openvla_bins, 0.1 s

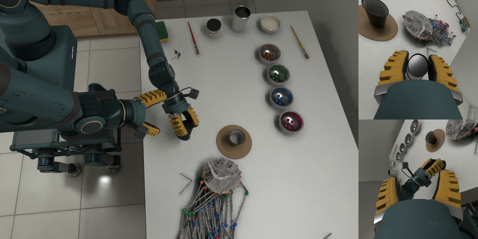R -57 -17 675, 74 -3 67, -23 93 29, 69. L 30 28 835, 44 87 22, -63 47 -62, 39. Camera 896, 1 -37 -93

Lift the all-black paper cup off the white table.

128 128 128 128 128 128 200 129 124 126 121 116 124 108
